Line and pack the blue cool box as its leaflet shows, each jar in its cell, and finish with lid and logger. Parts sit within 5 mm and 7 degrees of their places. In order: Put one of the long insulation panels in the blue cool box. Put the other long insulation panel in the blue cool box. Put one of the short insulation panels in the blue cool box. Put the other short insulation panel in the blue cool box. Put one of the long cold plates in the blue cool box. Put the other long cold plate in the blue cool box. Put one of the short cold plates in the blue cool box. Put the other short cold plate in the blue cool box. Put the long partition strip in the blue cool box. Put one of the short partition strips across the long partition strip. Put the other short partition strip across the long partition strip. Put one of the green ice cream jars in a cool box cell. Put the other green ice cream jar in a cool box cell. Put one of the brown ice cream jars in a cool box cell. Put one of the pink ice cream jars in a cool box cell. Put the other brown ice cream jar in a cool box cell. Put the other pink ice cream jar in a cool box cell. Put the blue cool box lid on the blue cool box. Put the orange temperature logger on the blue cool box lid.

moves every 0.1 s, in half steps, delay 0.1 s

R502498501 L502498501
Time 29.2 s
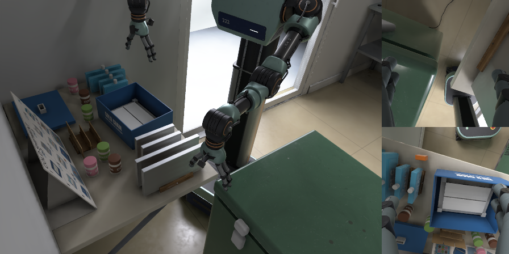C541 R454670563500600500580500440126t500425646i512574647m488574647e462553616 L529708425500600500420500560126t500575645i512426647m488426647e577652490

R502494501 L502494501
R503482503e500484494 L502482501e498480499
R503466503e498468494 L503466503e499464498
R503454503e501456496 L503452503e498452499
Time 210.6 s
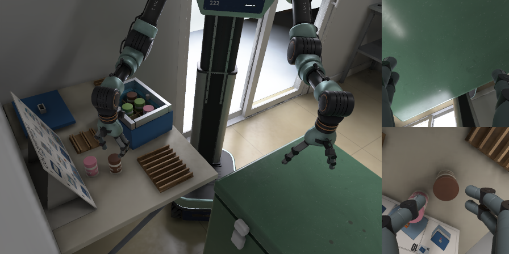C541 R442710451500600500593500463055t500464645i512535646m488536647e458644529 L606680420500600500400500501126t500575645i512426647m488426647e607625500

R502516501
R502530501
R502534501
R501532502
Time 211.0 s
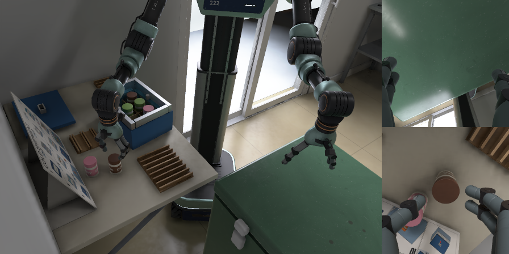C541 R442714451500600500593500463055t500464645i512535646m488536647e459643528 L606681420500600500400500501126t500575645i512426647m488426647e607625500

R501528502
R501526504t500504500i500496500m500496500
R503518503t500505500i500495500m500495500
R503510503
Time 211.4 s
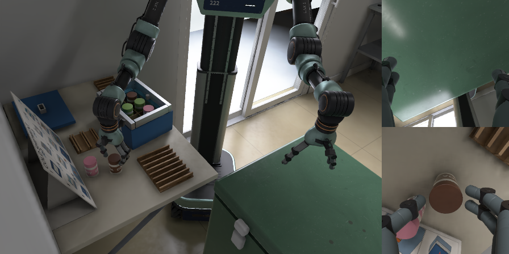C541 R442720451500600500593500463054t500464645i512535646m488535647e461643526 L606681420500600500400500501126t500575645i512426647m488426647e607625500

Rt500504500i500495500m500495500
Rt500504500i500495500m500495500
R501496502t500504500m500495500
Rt500501500i500495500m500495500
Rt500503500i500498500m500498500
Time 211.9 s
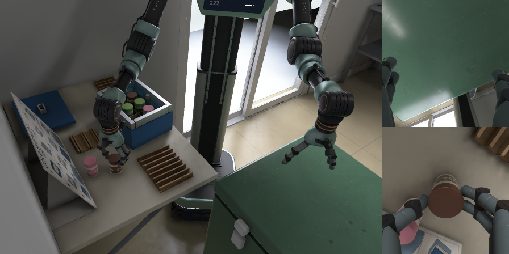C541 R442722451500600500593500463041t500470645i512528647m488528647e461643526 L606681420500600500400500501126t500575645i512426647m488426647e607625500

Rt500508498i500495499m500495499
Rt500514497i500492498m500492498
Rt500514496m500491497
R501494504t500514496i500489497m500489497
R501474504
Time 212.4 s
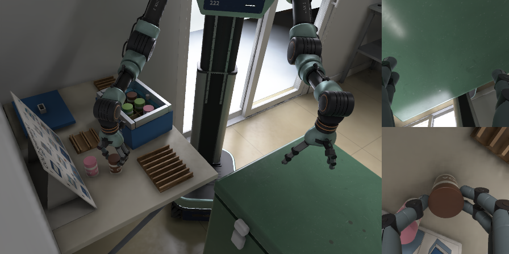C541 R442722451500600500593500463039t500471645i512528647m488528647e461643526 L606681420500600500400500501126t500575645i512426647m488426647e607625500

R501448504
R501420502
R501400504
R504394515
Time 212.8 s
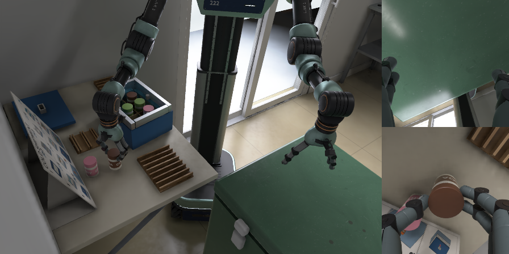C541 R442712451500600500593500463039t500471645i512527646m488528647e459644529 L606681420500600500400500501126t500575645i512426647m488426647e607625500

R509398527500498500500
R510416537500484500500
R511438541500468500500
R511458543502456499500
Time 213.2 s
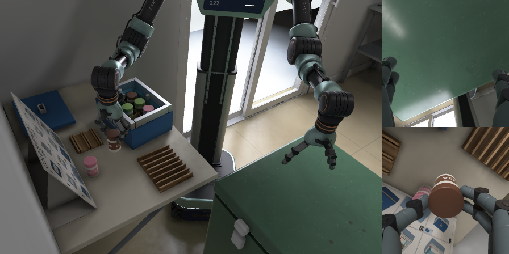C541 R443692455500600499595500468039t500471645i512527646m488528647e453644535 L606681420500600500400500501126t500575645i512426647m488426647e607625500

R511470541502448499500
R511476543502442499500
R513478548499442498500
R514480552499442498500
